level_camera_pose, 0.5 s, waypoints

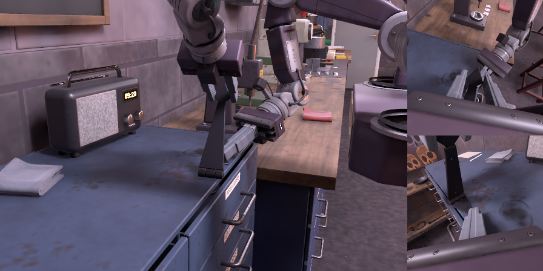R 50 281 802, -68 40 -62, -67 0 74, 0. L 41 147 789, 22 68 70, 96 -1 -29, 36. Camera 300, 0 29 96, 100 -1 0
R513570451432540438433500574000 L510537447522568570596499471036

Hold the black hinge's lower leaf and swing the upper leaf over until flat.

R513571450432541439433500574000 L502532420521569569596499471033
